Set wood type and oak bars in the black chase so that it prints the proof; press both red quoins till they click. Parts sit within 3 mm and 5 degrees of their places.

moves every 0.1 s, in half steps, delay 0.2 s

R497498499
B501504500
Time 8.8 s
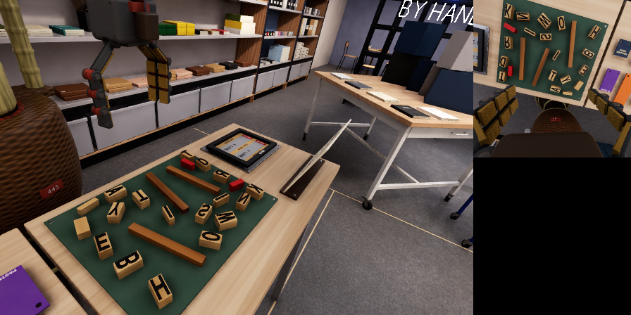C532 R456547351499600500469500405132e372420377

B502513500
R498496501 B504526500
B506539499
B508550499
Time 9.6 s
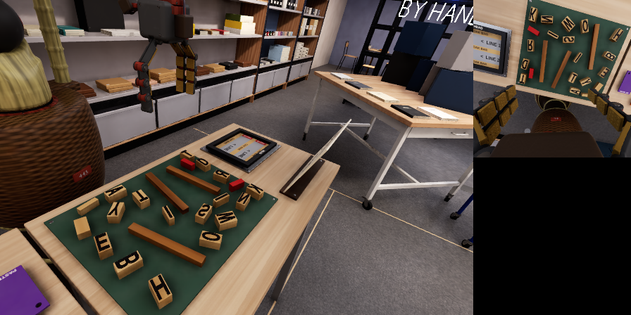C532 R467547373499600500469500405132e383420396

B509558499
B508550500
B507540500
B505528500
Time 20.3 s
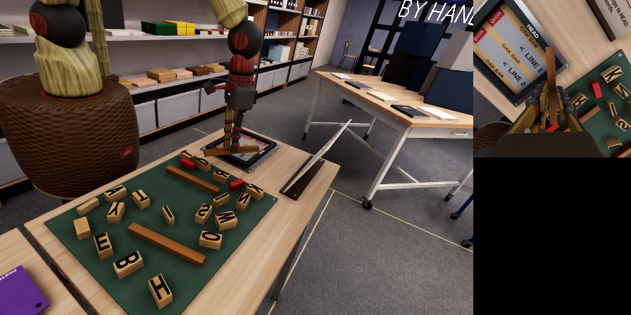C532 R506585403500600501539501408016e434440421

R573514574504438495500
R554516553502456496500
R528508527502476496500
hold
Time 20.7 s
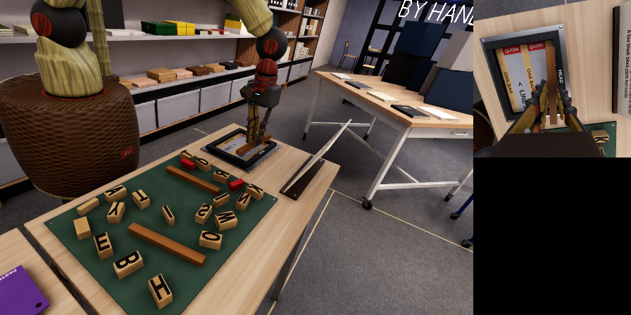C532 R524588420501600502578501438016e445446429

hold
hold
R499498498
hold
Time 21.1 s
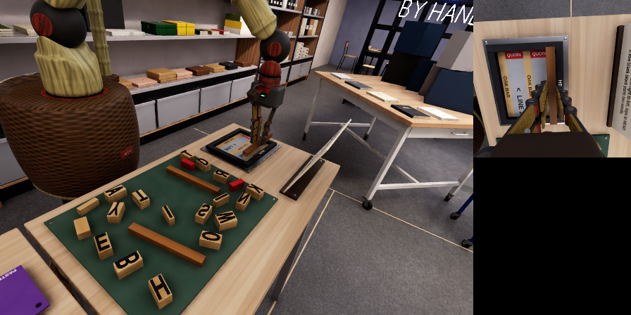C532 R526589422502600503582500443016e447448430

R499498498
R499498496
hold
hold
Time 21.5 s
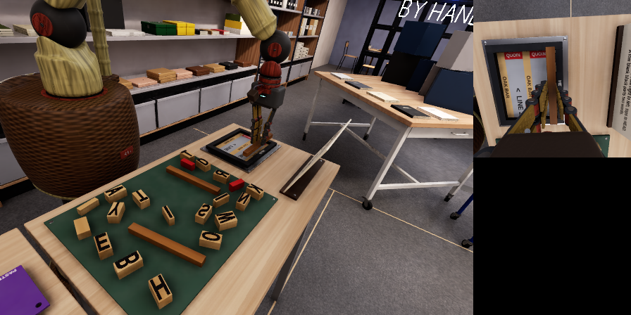C532 R526589422502600503582500443016e447448430

hold
R497498499
R496504501499500498500
R496508501
R497508499
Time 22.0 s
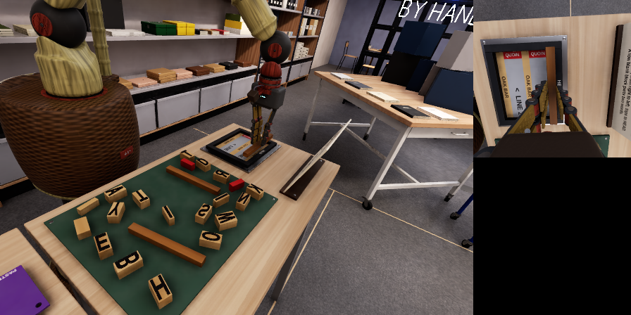C532 R526590422502600503582500443016e448449430

R499508498
R496508498
R495504496
R497502495
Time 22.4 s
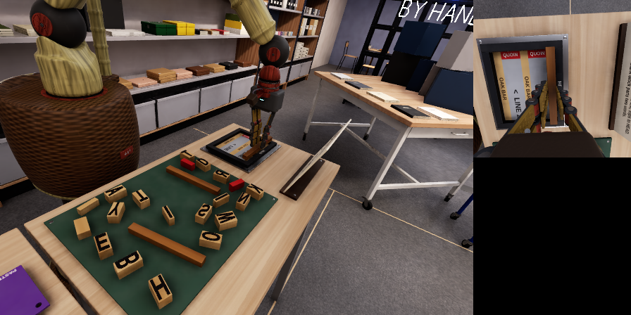C532 R526592422502600503582500443016e449450430

R497502495498500501500
R499504498495500503500
R500506500495498503500
R498508501495500503500
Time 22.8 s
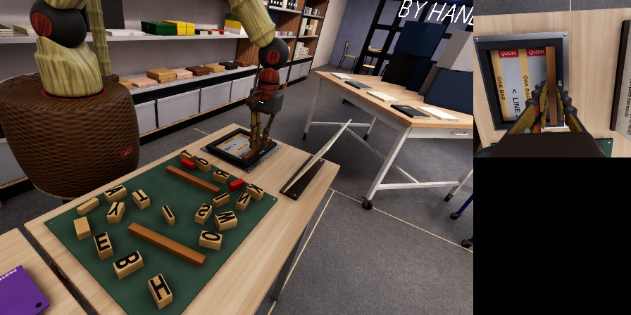C532 R526594421501600501582500443016e450451430

R497506499
hold
hold
hold
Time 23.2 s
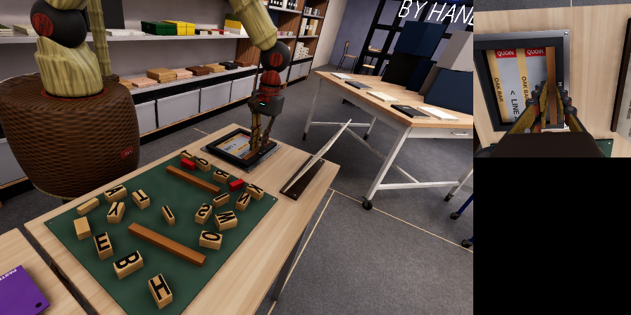C532 R526596421500600499582500443016e451453431

R499496498
hold
R497494499
hold
R496494498
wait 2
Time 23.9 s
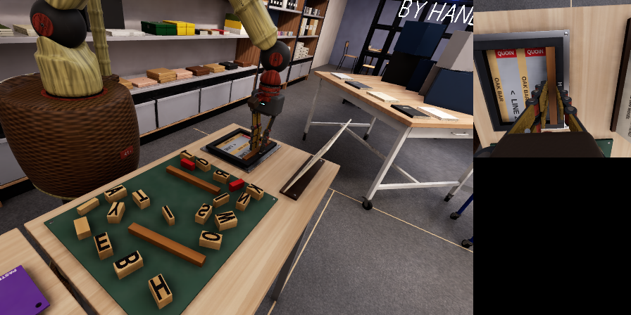C532 R526595421500600499582500443016e451452431

R497496499500500500509
hold
hold
hold
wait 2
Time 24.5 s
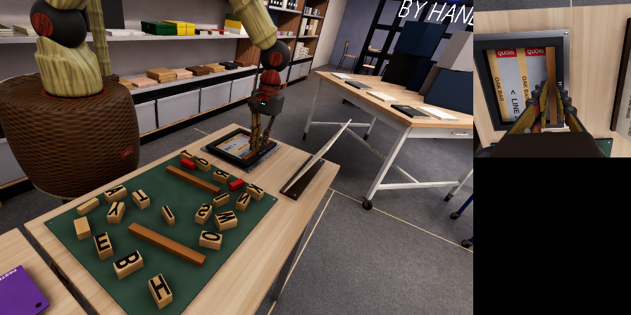C532 R526595421500600499582500443016e451452431

hold
hold
R499480498
R494462492500502500500
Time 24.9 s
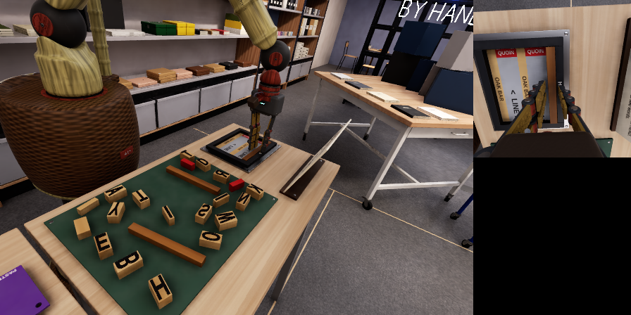C532 R526595421500600499582500443026e451452431

R476452456499516498503
R453458418500532500500
R441468393502542499500
R440478388500544500500
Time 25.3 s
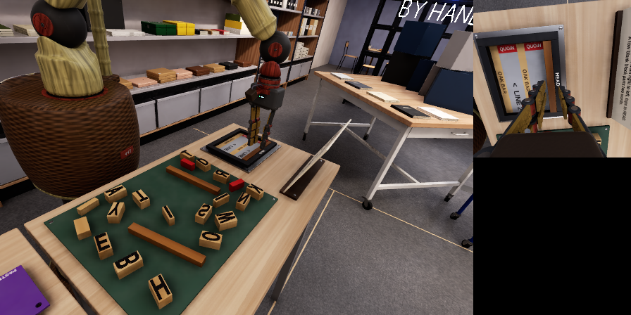C532 R523588416500600498577499437026e447448430

R439488389500544500500
R440490391500544500500
R439492389498544501500
R439492389499544503500
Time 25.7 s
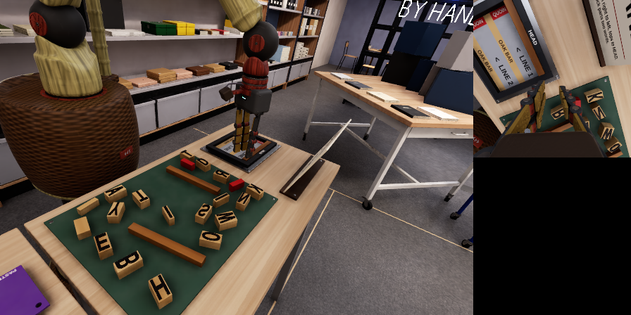C532 R511585393501600500554499416029e439443419

R439494389499544503500
R440496388498544501500
R440498388497544499500
R439498389498544501500
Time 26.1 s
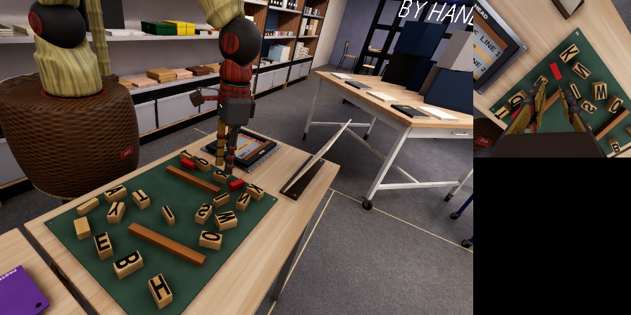C532 R498584370500600500525500403029e432442409

R439500389498544501500
R440502391498544501500
R440504391498544501500
R442504394498542501500
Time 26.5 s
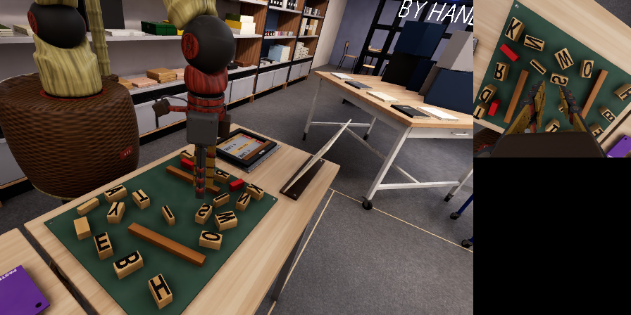C532 R486584346500600500492500400029e427443397

R453510414498536501500
R465510437497526499500
R482506469497514499500
hold
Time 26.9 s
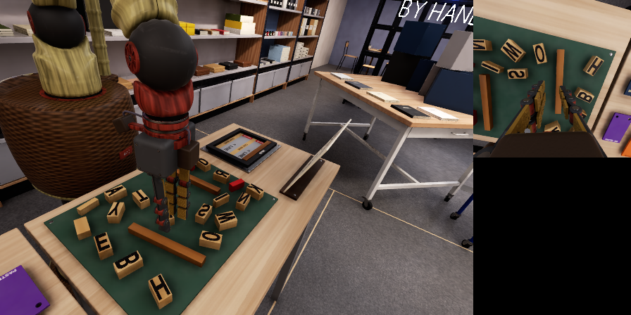C532 R474586326500600501465500406029e422447386

R499496506498500501500
hold
R499500503
R500518500
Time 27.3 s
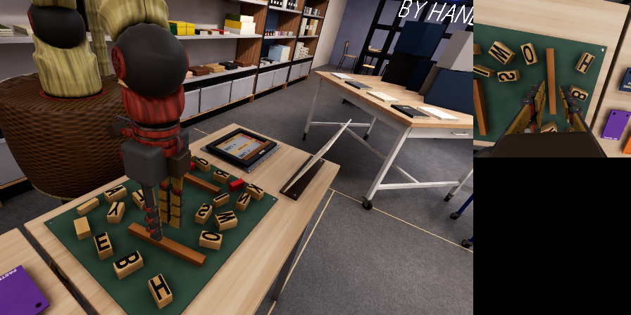C532 R473587323500600500461500408029e422448384

R499534503
R499538503
R499528503
R499516503
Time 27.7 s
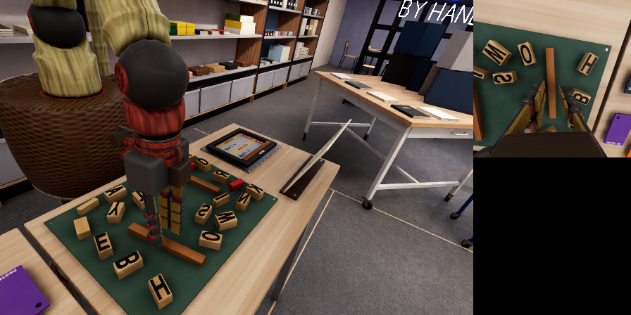C532 R473592323499600500461500408029e423450382

R498508504
hold
hold
R498496501500500500485
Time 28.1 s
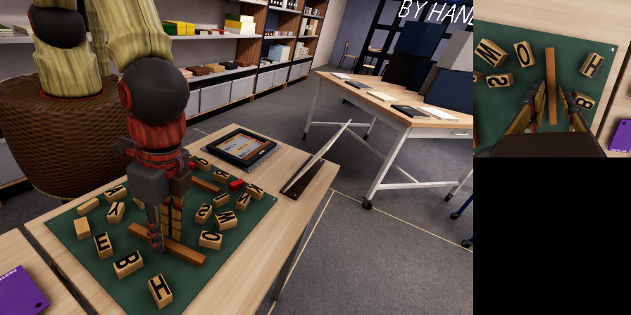C532 R473596323499600500461499408029e424453381

hold
R499498503
hold
hold
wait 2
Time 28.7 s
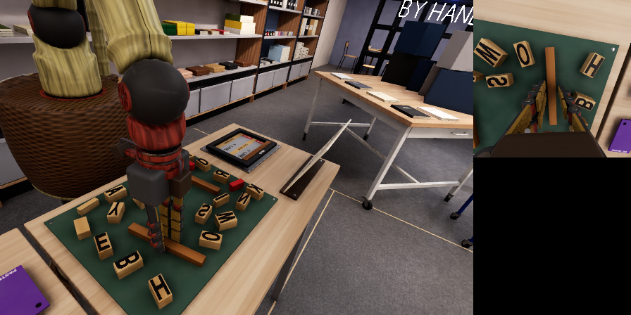C532 R473596323499600500461500408018e425453381

hold
hold
hold
R499494506
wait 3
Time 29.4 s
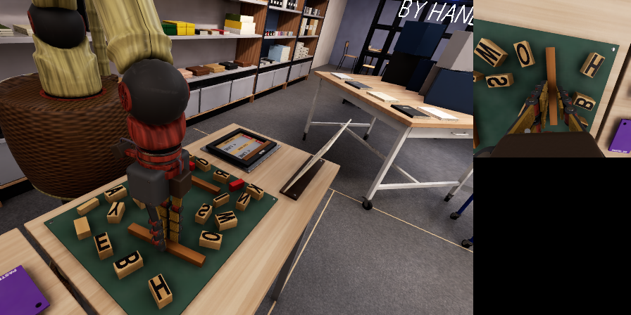C532 R473596324499600500461500408016e425453381

R498482501
R500464507500498500500
R506452534500490500500
R514454568500478500500
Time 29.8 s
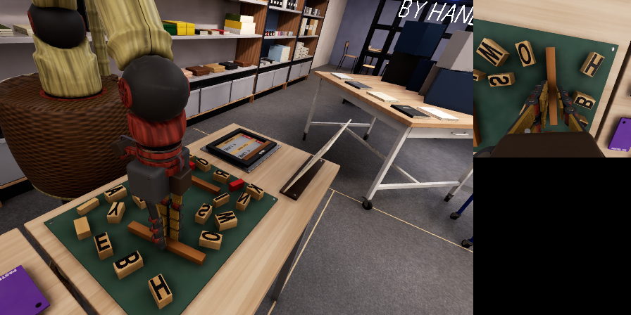C532 R473594324499600500461500408016e424452381

R521466597500468500500
R527480614500462500500
R529490620502460499500
R527490621502460499500
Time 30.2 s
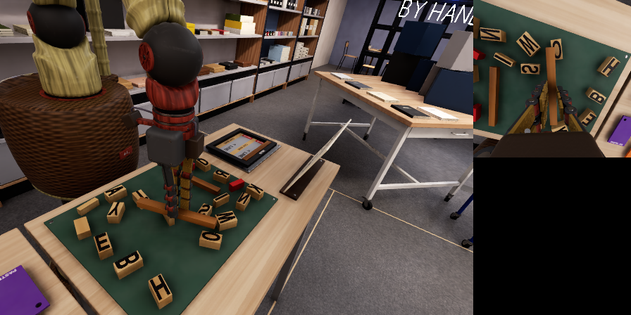C532 R477586339500600499478499402016e423445390

R526492619502460499500
R527494621502460499500
R527496621503460498500
R527496621504458499500
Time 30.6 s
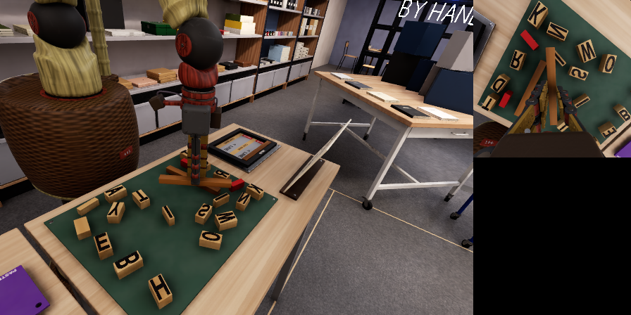C532 R484585367500600499511499401016e424439407

R527496621503458498500
R529498620503460498500
R528498618503460498500
R528500618502458499500
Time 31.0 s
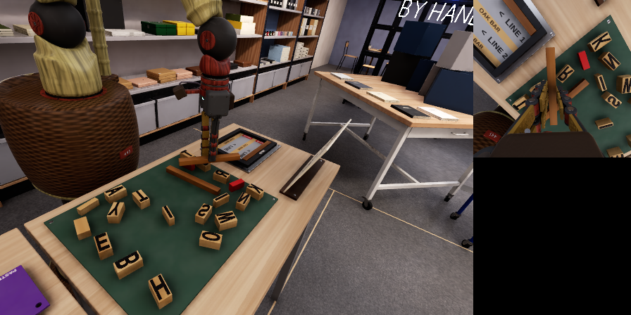C532 R489585389501600500536500407016e425437415

R526502619502458499500
R527502621503460498500
R528504618503460498500
R527506614502460496500
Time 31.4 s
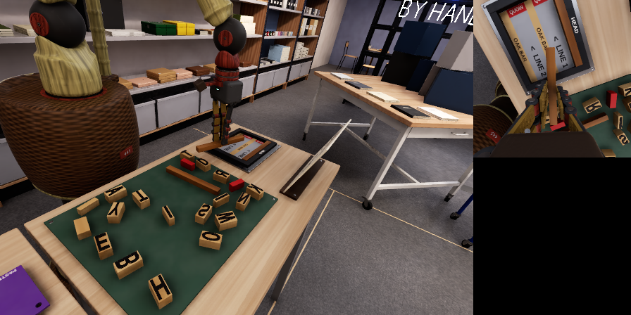C532 R497586417501600501565500424016e429436430

R521510594503468498500
R515512569503476498500
R507508536
R502500511502496499500
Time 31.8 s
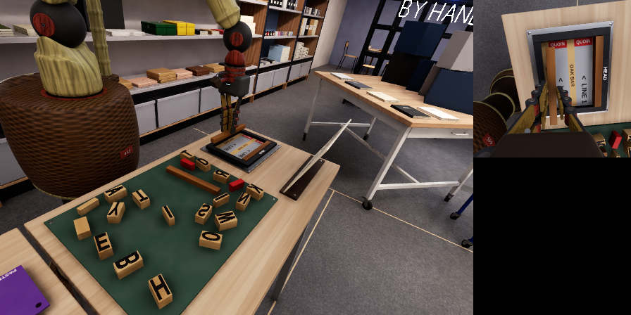C532 R501588436502600501580499440016e432438437

hold
R499496498502500499500
hold
R497498499
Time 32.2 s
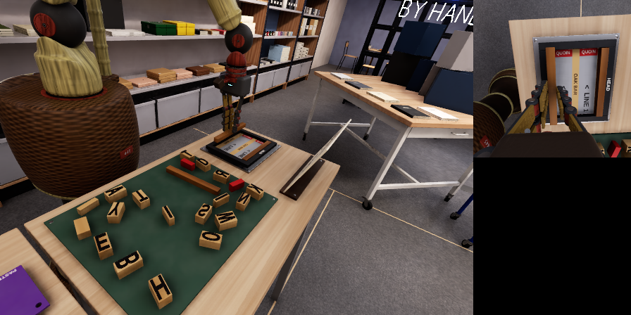C532 R502589439502600502582499443016e433439439

R497502499
R498506497
R498508497
R498508497502500499500
